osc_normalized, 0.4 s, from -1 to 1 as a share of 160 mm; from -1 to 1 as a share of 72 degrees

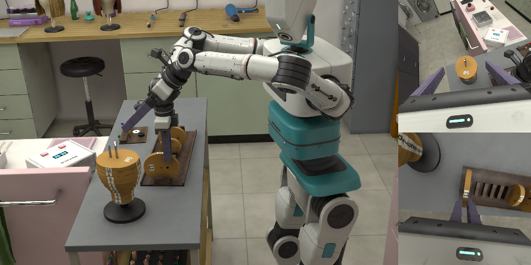R 511 -59 108, 0 0 -100, -33 -95 0, 14. L 620 98 346, 64 -30 -71, -45 -89 -2, 128. Base. Camera 725 1531 994, -18 -88 -45, -97 23 -6

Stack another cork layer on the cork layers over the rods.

[0.001, 0.008, 0.447, 0.014, 0.003, 0.021, 1.00, -0.355, 0.034, 0.108, 0.069, -0.051, -0.126, -1.00, 0.000, 0.000, 0.000]
